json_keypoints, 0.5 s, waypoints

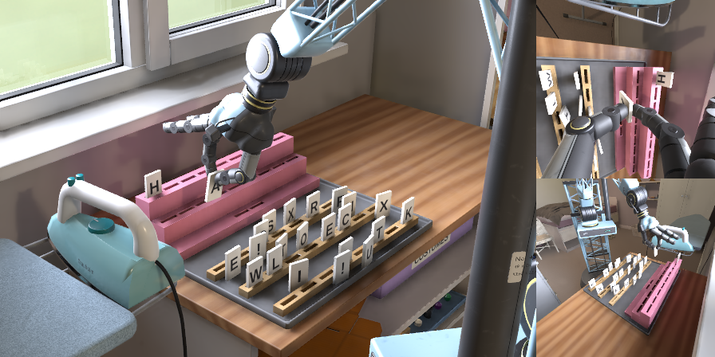R 686 356 185, 32 31 -89, 73 52 44, 1, tips 0 -8 174, 30 127 155, 0 17 179, -30 127 155. Camera -621 545 823, 88 -19 -44, -20 -98 2
{"arm": {"points": [647.9, 318.7, 292.1, 678.4, 350.8, 180.1, 694.0, 361.9, 189.5], "thumb": [0.0, -7.8, 174.1], "index": [30.3, 126.9, 154.9], "middle": [0.0, 16.8, 179.4], "ring": [-30.3, 126.9, 154.9]}}

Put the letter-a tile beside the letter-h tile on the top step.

{"arm": {"points": [735.5, 370.1, 284.6, 770.3, 407.5, 175.6, 784.4, 417.7, 185.4], "thumb": [0.0, 1.3, 169.8], "index": [30.3, 127.5, 154.3], "middle": [0.0, 5.2, 175.4], "ring": [-30.3, 127.5, 154.3]}}
